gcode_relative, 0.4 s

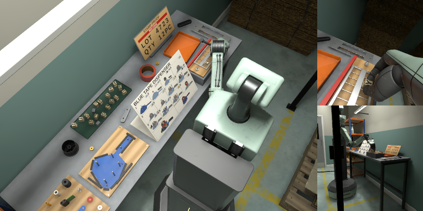R 688 331 961, 5 24 -97, 99 -10 3, 3, tips 20 41 148, 21 72 149, 9 54 76, -13 52 68. Base. Camera -426 -34 2296, 40 29 -87, 55 -84 -2

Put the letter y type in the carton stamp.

G91 G1 X0.3 Y0.1 Z-6.2 A0.0 B0.0 C0.0 S0.0
